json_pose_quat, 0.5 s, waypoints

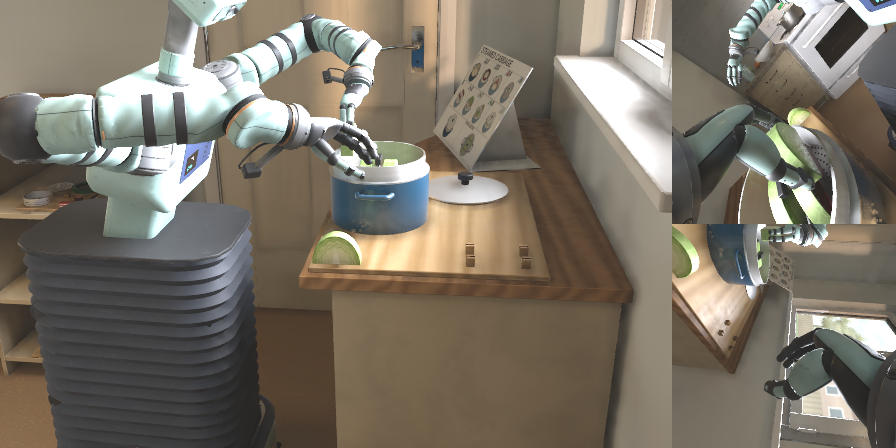R 519 -338 264, 76 0 -64, 22 94 26, 31, tips 13 18 105, 18 61 105, 3 62 106. L 436 92 189, 0 -17 -99, 1 99 -17, 77, tips 13 5 104, 18 -85 106, 3 -85 105. Base. Camera 648 -1375 589, -15 92 -37, 99 15 -3
{"right": {"position": [0.519, -0.338, 0.264], "rotation": [0.415, 0.158, 0.893, 0.074], "gripper": 0.031, "thumb": [0.013, 0.018, 0.105], "index": [0.018, 0.061, 0.105], "middle": [0.003, 0.062, 0.106]}, "left": {"position": [0.436, 0.092, 0.189], "rotation": [0.000, 0.003, 0.997, -0.083], "gripper": 0.077, "thumb": [0.013, 0.005, 0.104], "index": [0.018, -0.085, 0.106], "middle": [0.003, -0.085, 0.105]}, "base": [0.000, 0.000, 0.000]}

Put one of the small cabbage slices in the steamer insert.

{"right": {"thumb": [0.012, 0.018, 0.105]}, "left": {"position": [0.436, 0.092, 0.138], "rotation": [0.001, -0.002, 0.997, -0.083], "gripper": 0.063, "thumb": [0.013, -0.014, 0.105], "index": [0.017, -0.075, 0.107], "middle": [0.003, -0.078, 0.105]}, "base": [-0.001, -0.001, 0.000]}
